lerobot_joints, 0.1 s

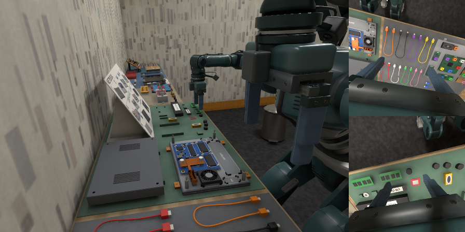R joints 98 94 -91 125 94 -95 30, 316 -403 60, 1 1 -100, 0 100 1, 80. L joints 142 59 -114 98 -61 108 -142, 398 325 266, 0 0 -100, 0 100 0, 110. Torso joints 266. Base. Camera 570 576 407, -12 -92 -37, -99 15 -5
{"right_j1.pos": 97.8, "right_j2.pos": 94.3, "right_j3.pos": -91.5, "right_j4.pos": 124.5, "right_j5.pos": 93.5, "right_j6.pos": -94.8, "right_j7.pos": 30.4, "right_grip.pos": 73, "left_j1.pos": 142.3, "left_j2.pos": 59.0, "left_j3.pos": -114.3, "left_j4.pos": 98.0, "left_j5.pos": -61.4, "left_j6.pos": 107.7, "left_j7.pos": -142.0, "left_grip.pos": 100, "t1.pos": 266.4, "forward.pos": 0.0, "left.pos": 0.0, "turn_left.pos": 0.0}

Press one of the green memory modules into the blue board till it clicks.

{"right_j1.pos": 96.2, "right_j2.pos": 98.6, "right_j3.pos": -91.6, "right_j4.pos": 121.7, "right_j5.pos": 91.9, "right_j6.pos": -93.9, "right_j7.pos": 23.2, "right_grip.pos": 73, "left_j1.pos": 142.3, "left_j2.pos": 59.0, "left_j3.pos": -114.3, "left_j4.pos": 98.0, "left_j5.pos": -61.4, "left_j6.pos": 107.7, "left_j7.pos": -142.1, "left_grip.pos": 100, "t1.pos": 266.4, "forward.pos": -0.2, "left.pos": -0.2, "turn_left.pos": 0.0}
